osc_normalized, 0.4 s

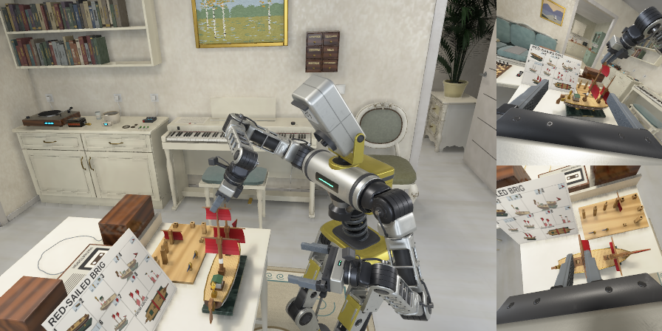R 475 -121 1131, 43 -32 -84, -60 -80 0, 20. L 374 218 1103, 62 -78 -7, -77 -62 13, 110. Base. Camera 808 814 1725, -40 -81 -42, -89 46 -4

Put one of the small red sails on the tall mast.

[0.003, 0.033, -0.173, -0.013, 0.005, 0.000, 1.00, 0.000, 0.000, 0.000, 0.000, 0.000, 0.000, -1.00, 0.000, 0.000, 0.000]
